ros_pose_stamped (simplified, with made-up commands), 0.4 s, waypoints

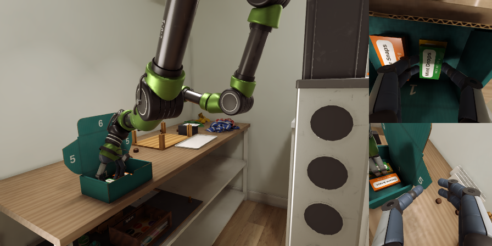R 630 -152 211, 67 54 -52, 75 -46 48, 29, tips 0 -24 145, 12 23 146, -12 23 146. L 575 69 37, 10 0 -100, -5 100 0, 40, tips 0 29 145, 12 -28 146, -12 -28 147. Base. Camera -124 592 407, 55 -82 -18, -83 -55 -3
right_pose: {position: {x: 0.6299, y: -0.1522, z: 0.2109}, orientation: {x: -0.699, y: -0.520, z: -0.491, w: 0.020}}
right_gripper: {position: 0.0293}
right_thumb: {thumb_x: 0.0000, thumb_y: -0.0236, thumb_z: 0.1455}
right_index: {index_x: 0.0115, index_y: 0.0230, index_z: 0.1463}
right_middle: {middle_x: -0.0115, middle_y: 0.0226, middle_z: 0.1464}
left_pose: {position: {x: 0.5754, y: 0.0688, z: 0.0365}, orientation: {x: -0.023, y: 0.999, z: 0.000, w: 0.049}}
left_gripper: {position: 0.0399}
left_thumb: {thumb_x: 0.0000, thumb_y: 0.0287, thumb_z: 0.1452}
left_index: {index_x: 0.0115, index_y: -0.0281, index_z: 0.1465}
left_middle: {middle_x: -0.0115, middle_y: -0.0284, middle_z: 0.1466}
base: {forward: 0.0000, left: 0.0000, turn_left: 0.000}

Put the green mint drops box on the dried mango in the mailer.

right_pose: {position: {x: 0.6299, y: -0.1528, z: 0.2108}, orientation: {x: -0.698, y: -0.520, z: -0.492, w: 0.020}}
right_gripper: {position: 0.0295}
right_thumb: {thumb_x: 0.0000, thumb_y: -0.0238, thumb_z: 0.1455}
right_index: {index_x: 0.0115, index_y: 0.0225, index_z: 0.1465}
right_middle: {middle_x: -0.0115, middle_y: 0.0229, middle_z: 0.1465}
left_pose: {position: {x: 0.5754, y: 0.0686, z: 0.0342}, orientation: {x: -0.024, y: 0.998, z: -0.001, w: 0.050}}
left_gripper: {position: 0.0485}
left_thumb: {thumb_x: 0.0000, thumb_y: 0.0323, thumb_z: 0.1454}
left_index: {index_x: 0.0115, index_y: -0.0317, index_z: 0.1468}
left_middle: {middle_x: -0.0115, middle_y: -0.0319, middle_z: 0.1468}
base: {forward: 0.0002, left: 0.0004, turn_left: 0.000}
